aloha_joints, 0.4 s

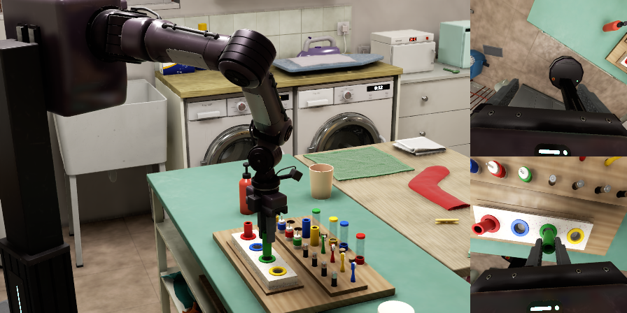R joints 77 80 -123 107 -46 -15 123, 309 -397 117, 0 0 -100, -19 -98 0, 21. L joints -2 135 22 124 -73 46 141, 370 299 534, 0 0 -100, 0 -100 0, 110. Torso joints 921. Base. Camera -718 -1385 809, 65 69 -32, 72 -69 -3
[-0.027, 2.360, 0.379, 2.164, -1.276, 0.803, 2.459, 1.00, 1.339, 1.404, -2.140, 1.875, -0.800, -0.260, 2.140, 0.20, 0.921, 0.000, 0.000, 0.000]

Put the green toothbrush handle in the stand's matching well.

[-0.027, 2.360, 0.379, 2.163, -1.276, 0.803, 2.458, 1.00, 1.323, 1.384, -2.144, 1.857, -0.780, -0.258, 2.142, 0.00, 0.921, 0.000, 0.000, 0.000]
